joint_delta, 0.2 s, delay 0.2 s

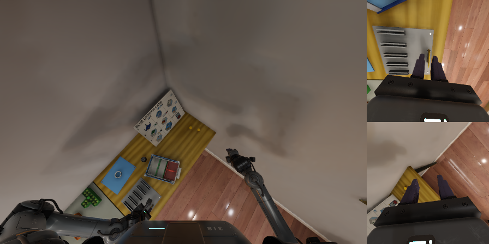R joints -31 26 -7 113 -10 -58 -72, 316 -311 998, 36 -9 -93, -91 -26 -33, 48. L joints 10 54 -117 110 25 -49 -139, -9 222 928, 5 -9 -99, -71 -70 3, 20. Torso joints 739. Base. Head 0 69. Camera 216 0 1846, 36 0 -93, 0 -100 0

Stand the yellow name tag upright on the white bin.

R500500499500501500500500 L455456537417444481615500 B500500500
